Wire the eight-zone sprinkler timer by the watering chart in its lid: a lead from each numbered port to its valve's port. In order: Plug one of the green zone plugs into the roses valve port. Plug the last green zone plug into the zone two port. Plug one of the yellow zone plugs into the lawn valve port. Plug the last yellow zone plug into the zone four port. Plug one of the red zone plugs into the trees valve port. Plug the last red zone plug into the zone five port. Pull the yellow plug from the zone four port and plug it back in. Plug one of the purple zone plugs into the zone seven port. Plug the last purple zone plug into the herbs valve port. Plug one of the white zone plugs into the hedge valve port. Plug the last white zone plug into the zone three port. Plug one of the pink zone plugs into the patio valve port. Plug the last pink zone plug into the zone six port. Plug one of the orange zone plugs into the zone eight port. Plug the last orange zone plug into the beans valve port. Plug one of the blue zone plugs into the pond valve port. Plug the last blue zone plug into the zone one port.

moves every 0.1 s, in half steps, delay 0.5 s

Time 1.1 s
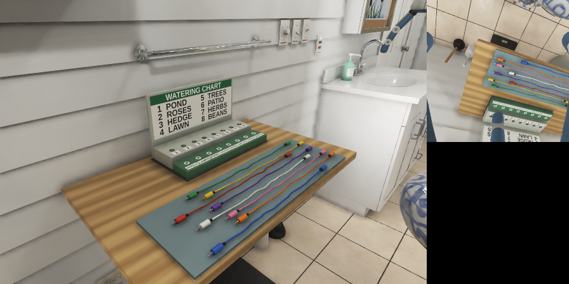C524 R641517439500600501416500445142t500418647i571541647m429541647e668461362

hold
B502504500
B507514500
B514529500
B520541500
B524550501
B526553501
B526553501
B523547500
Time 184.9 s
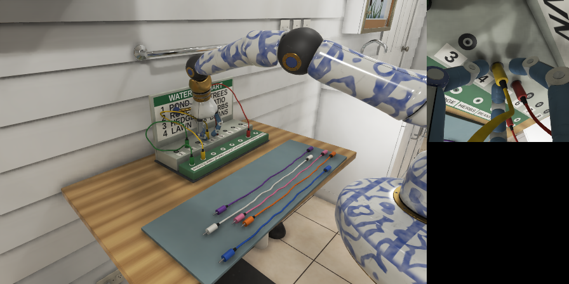C524 R496590471508596526537473589028t500479645i520512646m481511646e548514399

R505442498503500503500t500501500e506466481
R508436494506498506500e510452472
R509432492508498507500
R516432491508494507500
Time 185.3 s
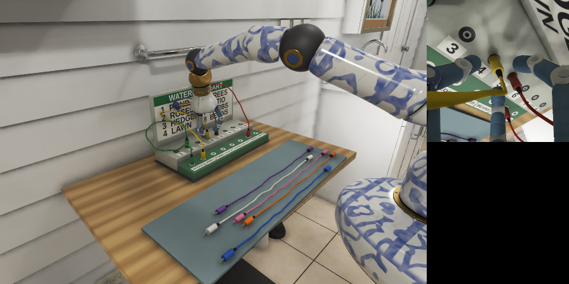C524 R496585471508596526537473589043t500469647i525514646m475514646e549512399

R522432484506486506500
R528436480507476504500
R531444477506470502500
R532452475506468500500
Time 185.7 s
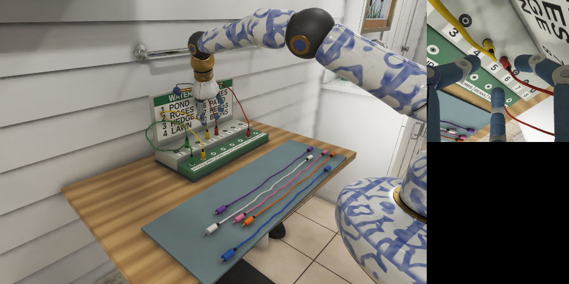C524 R497572470504596529537472588044t500470647i526515646m475515646e551505396

R532456475506466500500
R524464479504472499500
R514480490503484499500
R503496499501496498500
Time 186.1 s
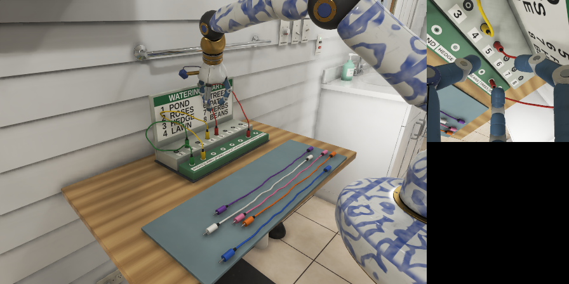C524 R501559467496594534527468591044t500470647i526515646m475515646e558491388

R500500500
hold
R515492486
R544480458
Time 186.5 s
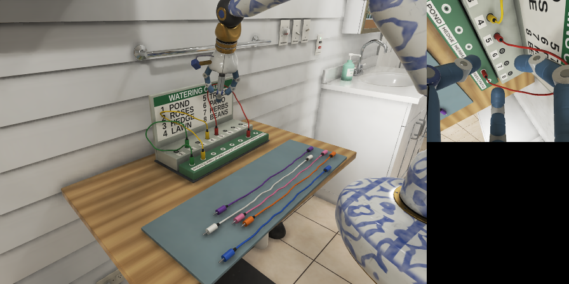C524 R507550463488592536507464593044t500470647i526515646m475515646e570478382

R570472437501494496500t500505500i496498500m504498500
R586478434501484490500t500511500i491495500m509495500
R585496449503472480500t500502500i498499500m502499500
R577512471504460470500t500505498i492496497m508496497
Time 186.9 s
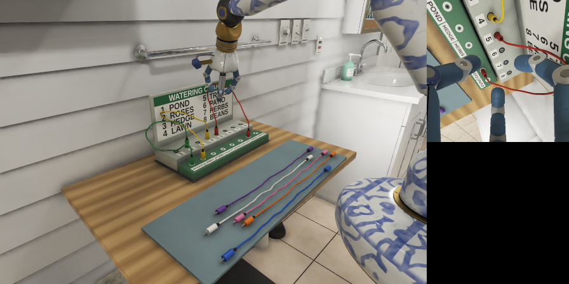C524 R507550462489593536507464593044t500470647i526515646m475515646e570478382

R567524489503452465500t500503500i497499500m503498500
R559532501502450463500i497498501
R553536505502450463500t500503501i499499502m501499502
R549536506500450464500t500502499i498499499m502499499
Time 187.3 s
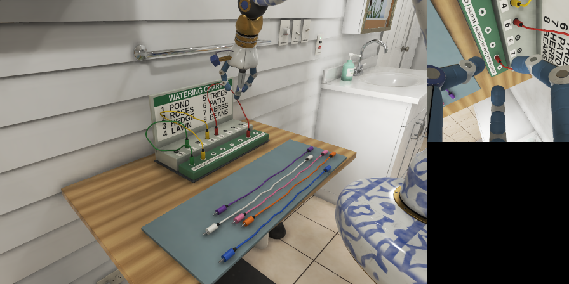C524 R522546451490592537499463593032t500477647i521512647m479512647e583469374

R551536507500452464500t500507497i491495496m509495496
R552536507498452463500t500502500i497498499m503498499
R551534507498450463500t500505498i493496497m507496497
R548534508495450465500t500508497i490494495m510494495
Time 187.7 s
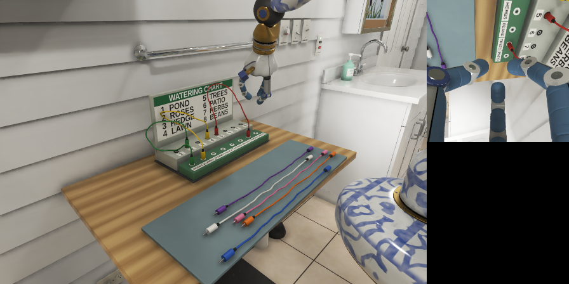C524 R537552449501592538454466582024t500480647i518510647m483510647e591466372

R548536508493452464500t500498501i503502502m496502502
R551536507491452463500
R551536507491452463500t500493503
R551534507491452463500
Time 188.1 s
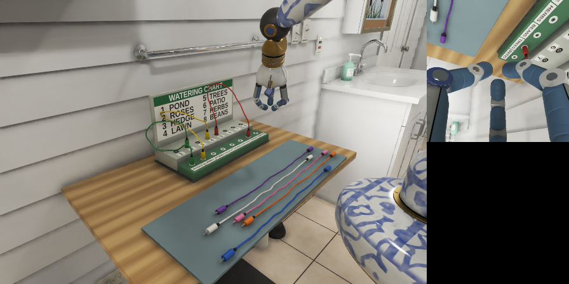C524 R547559451510591539425481564014t500484645i513507645m488507645e591466373

R551536507490454463500
R551536507487454464500
R548536508485454463500
R550534509483454463500
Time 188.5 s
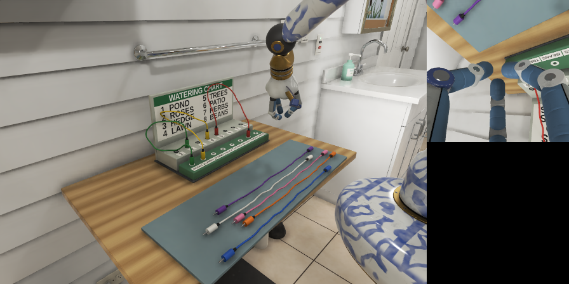C524 R557566452520589540406506533015t500484646i513508646m487508646e590466375

R546536507483454463500
R542540506483456463500
R533546503481456462500
R520552503479458463500e452530522
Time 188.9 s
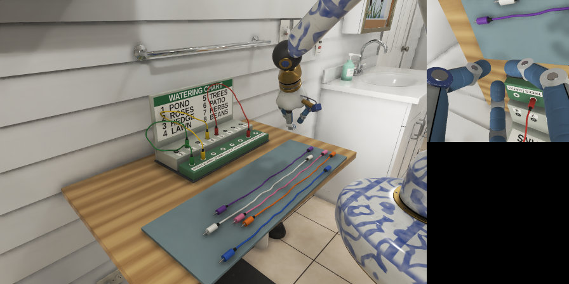C524 R568574454529586541406533499020t500482646i515509647m484509646e588468377

R508546501483466471500
R500524500491482484500
R501506498
hold
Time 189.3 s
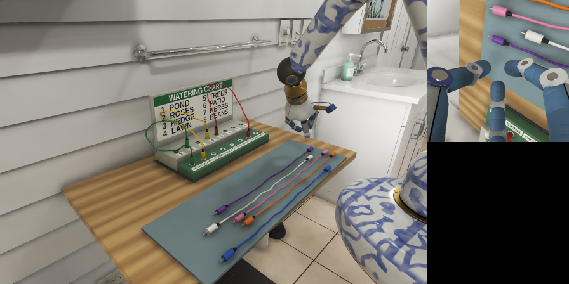C524 R577582455539582542424554465020t500482646i515509647m484509646e584470382

hold
R514516520502496501500
R529532538502494501500
R536542544499494502500
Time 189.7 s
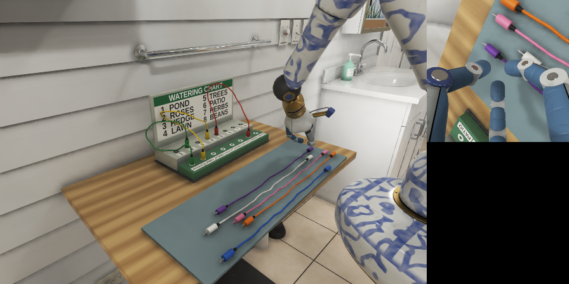C524 R579589456545579542443562445020t500482646i515509647m484509646e576476385

R533540539501494503500
R523536527
R510530514
R504520506500498500500
